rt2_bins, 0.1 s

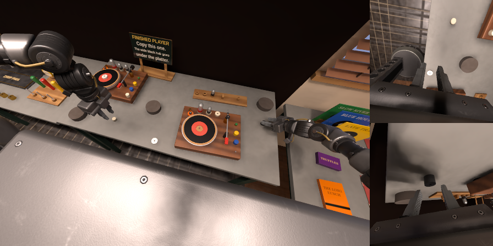R 638 -368 44, 54 46 -71, -65 76 0, 46. L 346 429 252, 0 0 -100, 99 -11 0, 26. Base. Camera 114 17 753, 47 12 -87, 25 -97 0

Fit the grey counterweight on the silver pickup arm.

0 128 128 123 128 128 128 148 128 128 128 128 128 128 195 128 128 128
